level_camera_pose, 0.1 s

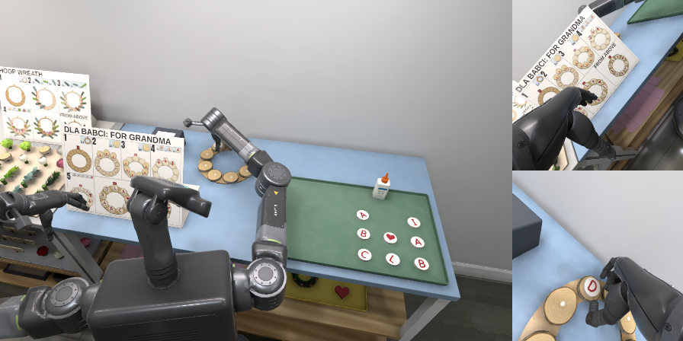R -158 849 997, 0 100 0, 7 0 100, 29, tips 16 16 107, 16 78 107, 6 44 74, -10 41 66, -21 39 58. L -539 735 531, 3 100 3, -52 4 -86, 96, tips 15 12 123, 21 -106 124, 4 -106 125, -13 -107 122, -28 -104 102. Base. Camera 880, -1 71 70, 100 1 0
R461712499500600500507500600029t500500500i500500500m500500500r500500500l500500500 L365684383503600503448504414096t500500500i500500500m500500500r500500500l500500500 B500500500

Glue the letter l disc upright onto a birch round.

R471708490500600500509500600030t499499500i500501500m500500499l500500501
